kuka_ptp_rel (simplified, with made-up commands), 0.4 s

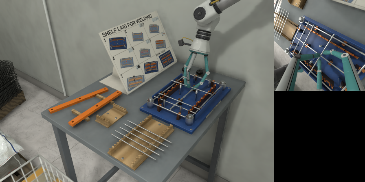R joints 52 115 -90 98 132 -49 92, 213 -671 63, 26 29 -92, -61 -69 -39, 17, tips 0 -3 197, 18 11 200, -18 11 200. Torso joints 433. Base. Camera 469 234 640, -3 -84 -55, -100 5 -3

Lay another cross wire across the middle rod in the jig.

PTP_REL {A1 0.10, A2 -0.20, A3 -0.84, A4 0.37, A5 0.26, A6 1.47, A7 -0.04}
GRIP(2.4)
